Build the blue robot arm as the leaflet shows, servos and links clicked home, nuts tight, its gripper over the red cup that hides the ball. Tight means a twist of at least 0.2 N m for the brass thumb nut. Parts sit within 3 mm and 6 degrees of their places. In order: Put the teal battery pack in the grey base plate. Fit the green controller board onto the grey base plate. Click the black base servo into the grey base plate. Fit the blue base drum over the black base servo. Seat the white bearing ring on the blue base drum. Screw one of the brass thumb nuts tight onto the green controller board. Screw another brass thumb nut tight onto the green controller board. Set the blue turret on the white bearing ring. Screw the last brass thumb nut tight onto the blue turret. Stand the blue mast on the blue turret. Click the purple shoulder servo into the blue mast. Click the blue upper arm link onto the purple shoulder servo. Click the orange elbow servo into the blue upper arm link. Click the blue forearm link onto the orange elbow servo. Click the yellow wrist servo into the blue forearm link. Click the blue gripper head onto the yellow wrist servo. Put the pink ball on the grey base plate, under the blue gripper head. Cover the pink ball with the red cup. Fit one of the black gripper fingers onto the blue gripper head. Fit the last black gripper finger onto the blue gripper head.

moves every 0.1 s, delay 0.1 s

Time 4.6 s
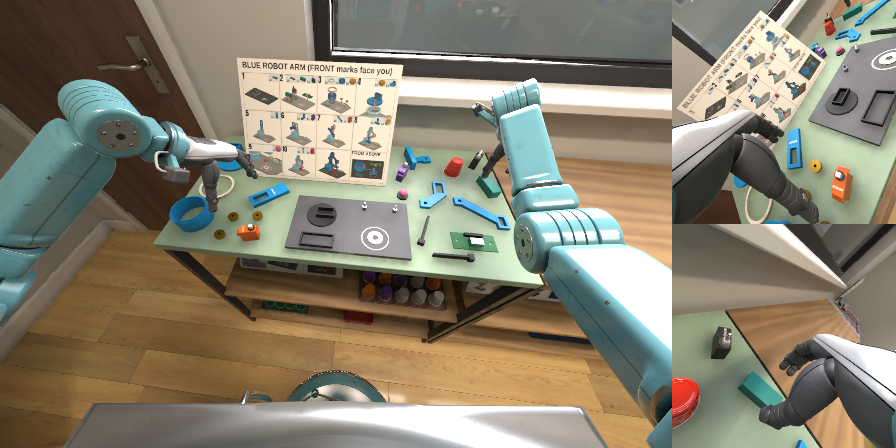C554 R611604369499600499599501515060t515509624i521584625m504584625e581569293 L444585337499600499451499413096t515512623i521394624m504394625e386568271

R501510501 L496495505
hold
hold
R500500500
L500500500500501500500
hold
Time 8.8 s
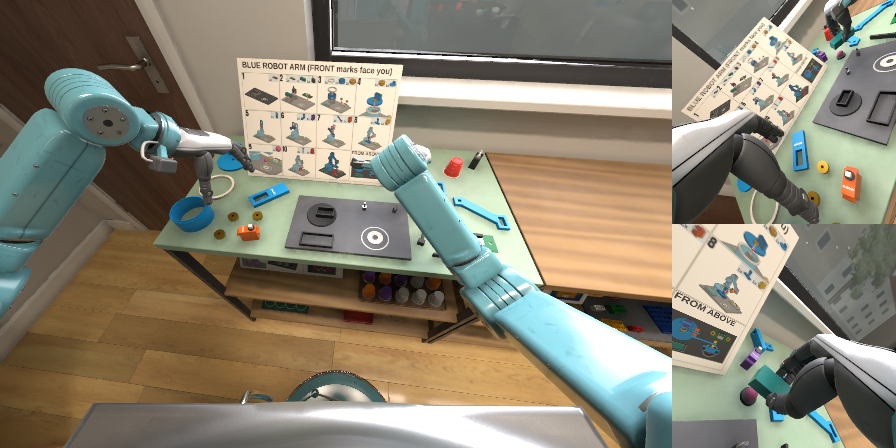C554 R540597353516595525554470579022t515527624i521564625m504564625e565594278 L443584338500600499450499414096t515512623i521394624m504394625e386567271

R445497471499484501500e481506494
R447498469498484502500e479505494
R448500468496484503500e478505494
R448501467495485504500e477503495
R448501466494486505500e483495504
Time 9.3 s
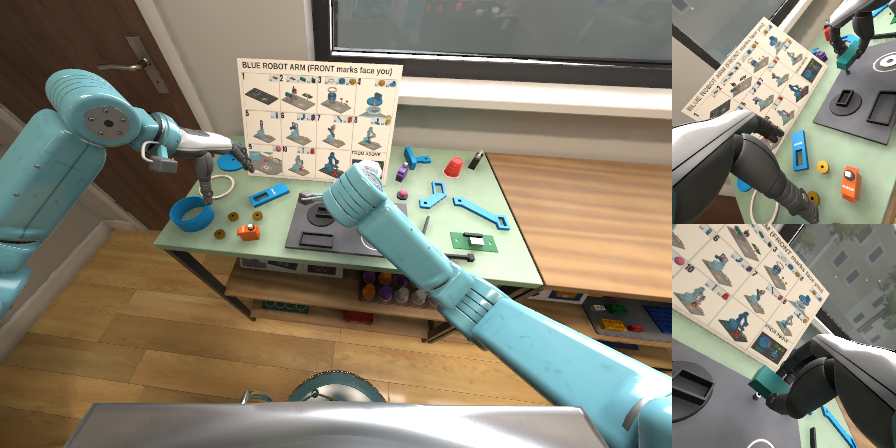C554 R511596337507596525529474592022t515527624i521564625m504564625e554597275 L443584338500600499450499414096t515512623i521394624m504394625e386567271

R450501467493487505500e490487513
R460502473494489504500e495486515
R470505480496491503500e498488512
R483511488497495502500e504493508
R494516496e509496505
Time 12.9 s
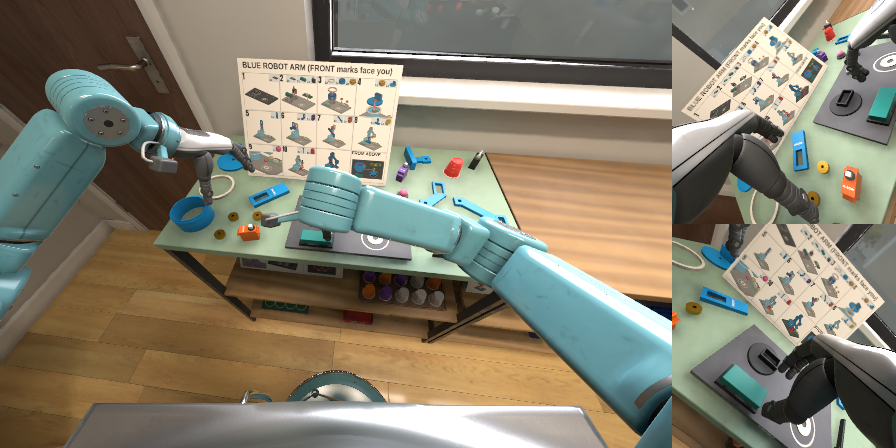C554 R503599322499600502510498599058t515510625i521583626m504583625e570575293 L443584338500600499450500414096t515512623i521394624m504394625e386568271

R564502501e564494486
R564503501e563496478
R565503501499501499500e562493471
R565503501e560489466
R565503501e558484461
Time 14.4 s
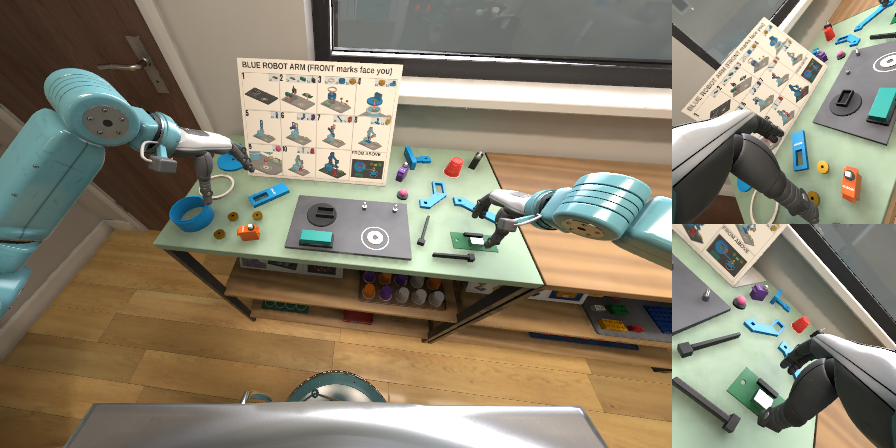C554 R585606323500600500510500599067t515506625i521588626m504588625e633552245 L443584338500600499450499414096t515512623i521394624m504394625e386567271

R499507500
hold
hold
hold
R500504500500501500500t500504500i500496500m500495500
R501508500
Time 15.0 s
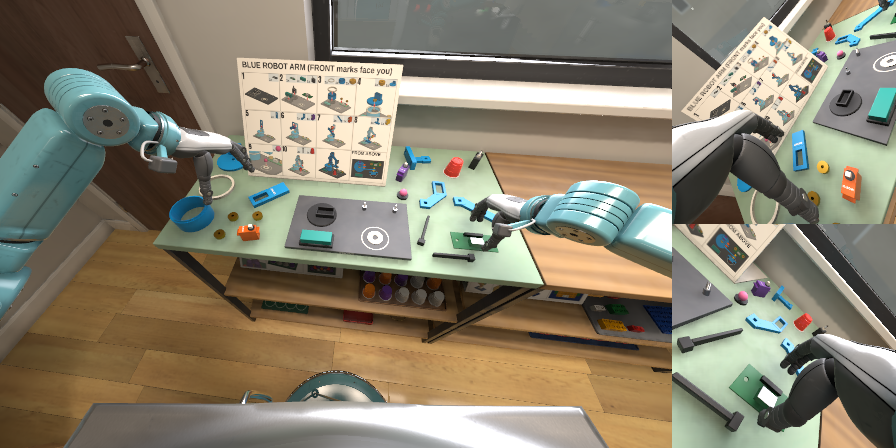C554 R585609323500600500511500599065t515506625i521587626m504587625e632553246 L443584338500600499450499414096t515512623i521394624m504394625e386567271

R501512500t500505500i500496500m500495500
R500512500t500504500i500496500m500495500
R500510500t500504500i500496500m500495500
R500507500t500504500i500495500m500495500
Rt500504500i500495500m500495500
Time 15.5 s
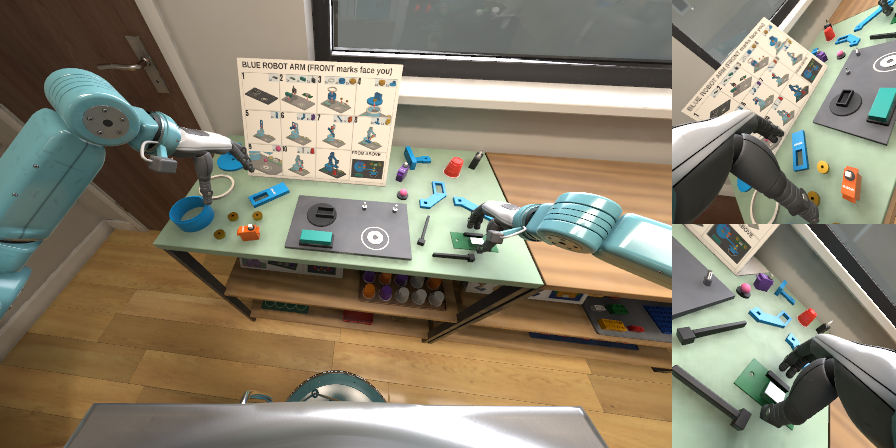C554 R585614323500600500511500599051t515513625i521580626m504579625e632555246 L443584338500600499450499414096t515512623i521394624m504394625e386567271

Rt500504500i500495500m500495500
Rt500504500i500494500m500495500
Rt500504500i500494500m500495500
Rt500504500i500494500m500495500
Rt500505500i500494500m500495500
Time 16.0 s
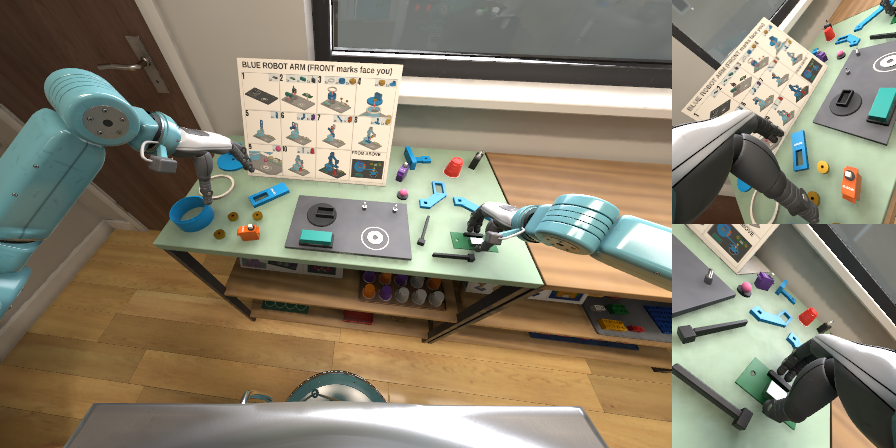C554 R585614323500600500511500599037t515519625i521571626m504571625e632555246 L443584338500600499450499414096t515512623i521394624m504394625e386567271

Rt500505500i500494500m500495500
Rt500501500i500496500m500495500
Rt500507499i500495499m500498499
Rt501515497i500492497m501497498
Rt502521495i500489496m501496498
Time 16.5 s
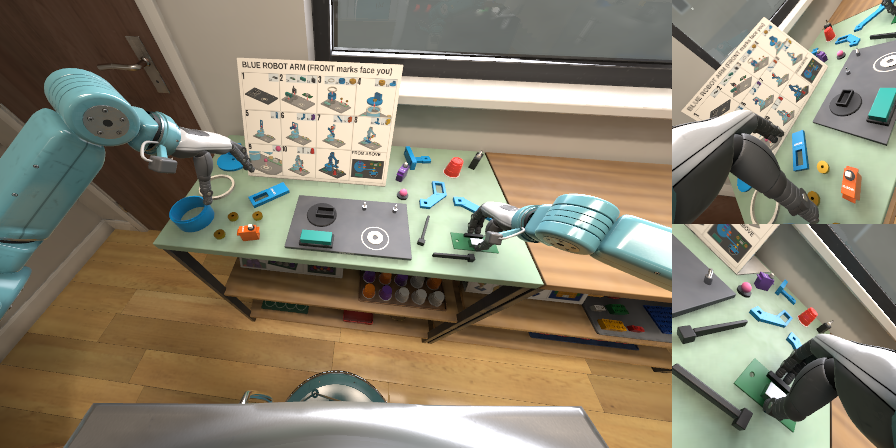C554 R585614323500600500511500599032t515520625i521567626m504568625e632555246 L443584338500600499450499414096t515512623i521394624m504394625e386567271

R500495500m500495498
R500489500t501520495i500487497m500493498
R499481500
R496477502
R484477507
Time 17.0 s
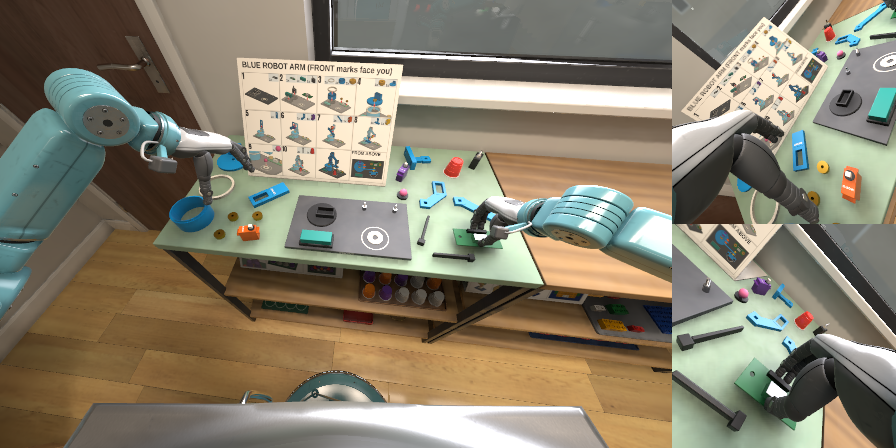C554 R585607324500600500511500599030t515522624i522567626m504568625e632553246 L443584338500600499450499414096t515512623i521394624m504394625e386567271

R470480513
R455484519e476524544
R445488523e466526553
R440490525e457524556
R440491525e452519553
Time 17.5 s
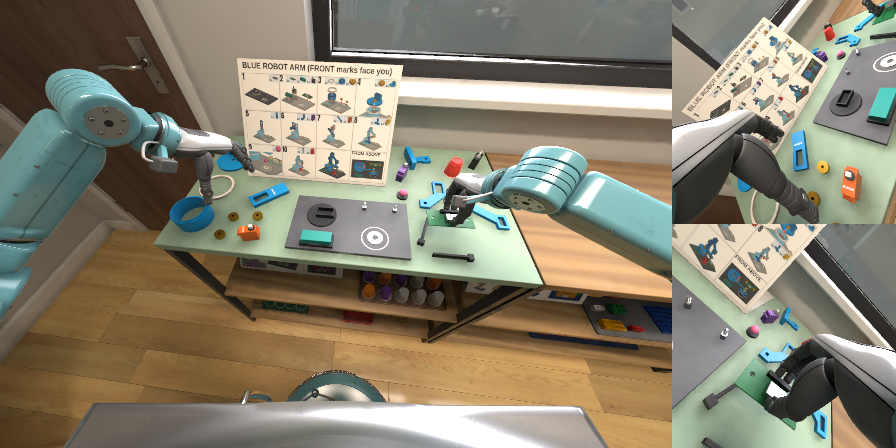C554 R561600334500600500511500599030t515522624i522567626m504568625e618565269 L443584338500600499450499414096t515512623i521394624m504394625e386568271

R440491525t503519495i499487496e449511549
R441492525500499500500
R447495522
R456500518
R473509511501500500500
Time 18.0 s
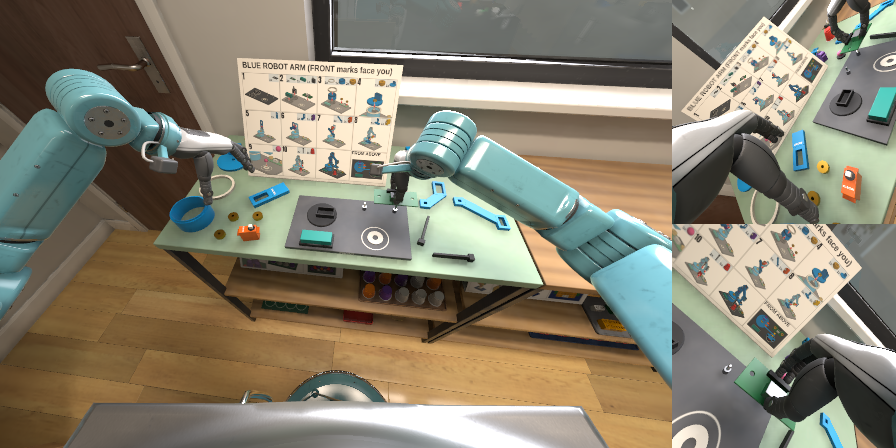C554 R532597345500600499511501599030t516521624i521567626m504567625e592569289 L443584338500600499450499414096t515512623i521394624m504394625e386567271

R488516505
R497518501
R499513500
R500508499
hold
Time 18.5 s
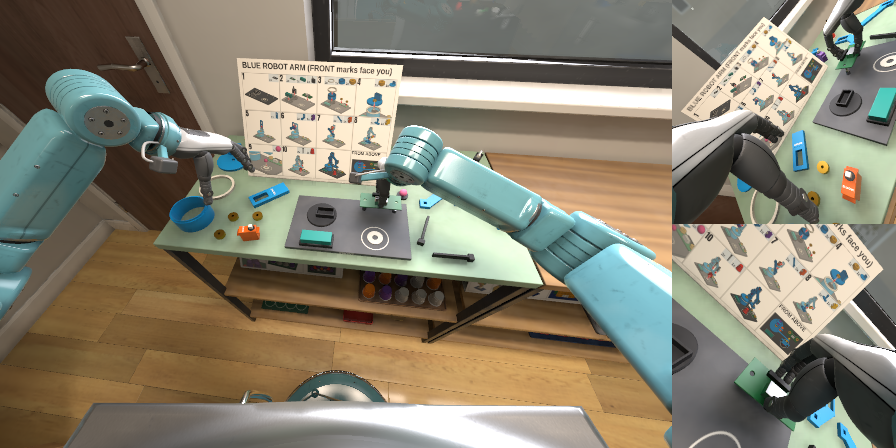C554 R529604347500600500511500599030t516521624i521567626m504567625e589572289 L443584338500600499450499414096t515512623i521394624m504394625e386568271

hold
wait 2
R501501499500499500500
R501502499
R501503500
R500504500
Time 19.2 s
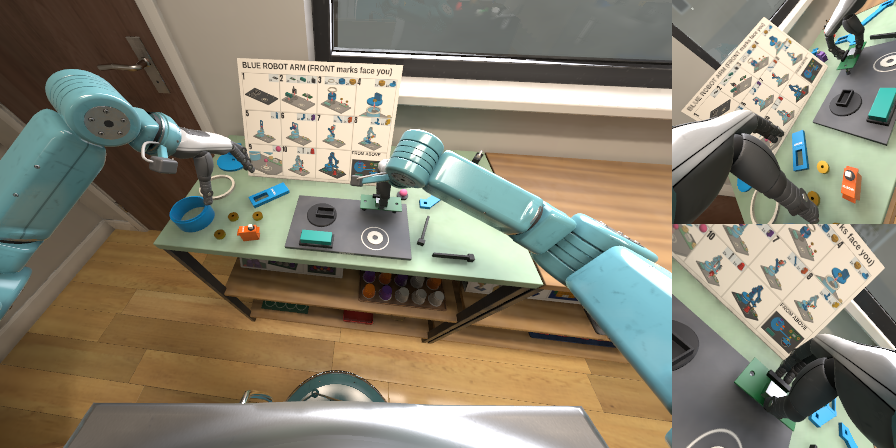C554 R529604347500600500510500600030t516521624i521567626m504567625e590572288 L443584338500600499450499414096t515512623i521394624m504394625e386568271

R500505500
R500505500
R500506500
R500506500
R500505500
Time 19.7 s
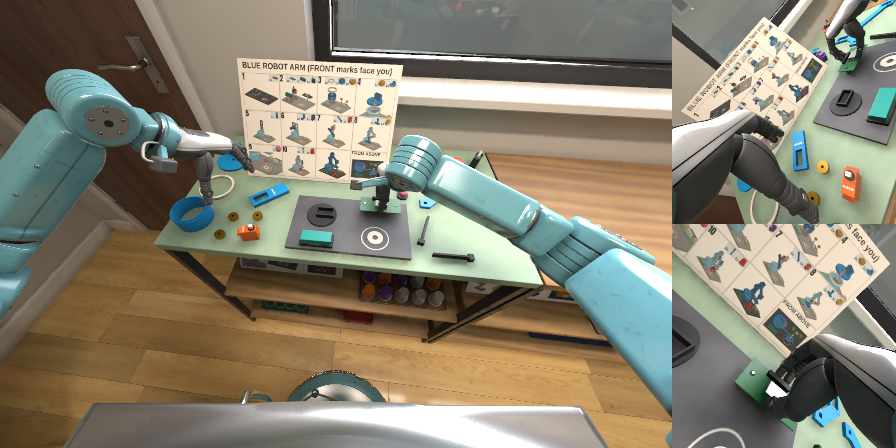C554 R529607346500600500510500600030t516521624i521567626m504567625e590574287 L443584338500600499450499414096t515512623i521394624m504394625e386568271

R500503500
hold
hold
hold
Rt501510498i499493498m500497499 L499495504500496501500t500495501i500505501m500506500
